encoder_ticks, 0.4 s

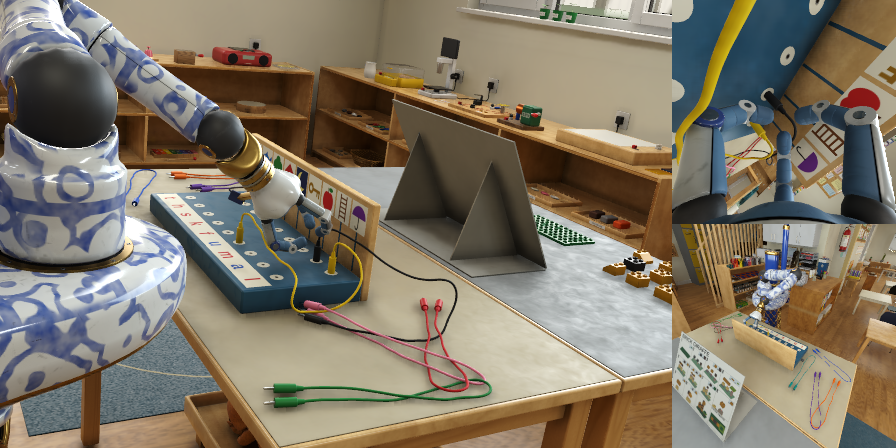R joints -75 74 -64 127 145 27 -70, 559 65 828, 69 -23 -69, 65 -23 73, 27, tips 0 -21 133, 19 11 133, -18 11 133. Torso joints 526. Base. Camera -364 -764 1244, 73 62 -30, 67 -73 12
1191,2889,1318,3496,3695,2360,1248,27,0,-21,133,19,11,133,-18,11,133,526,0,0,2048

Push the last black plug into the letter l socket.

1264,2744,1358,3550,3597,2414,1289,27,0,-21,133,19,11,133,-19,11,133,526,0,0,2048
